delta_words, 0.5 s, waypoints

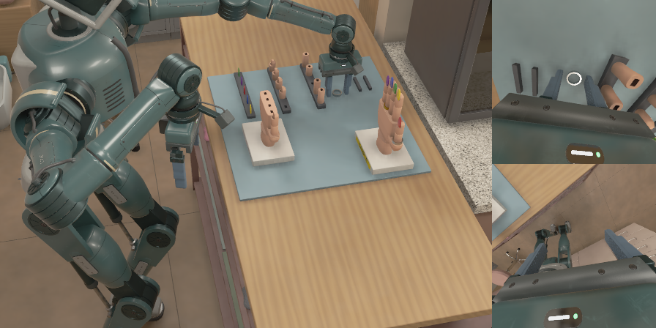R -117 996 1013, 0 100 0, -15 0 -99, 110. L 256 1315 1618, 0 100 -1, -98 0 -20, 42. Base. Camera 2215, 0 70 71, 100 0 0

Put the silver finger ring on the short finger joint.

R right 1 down 1 tipaway 0 L right 0 tipaway 0 close 41 B500500500
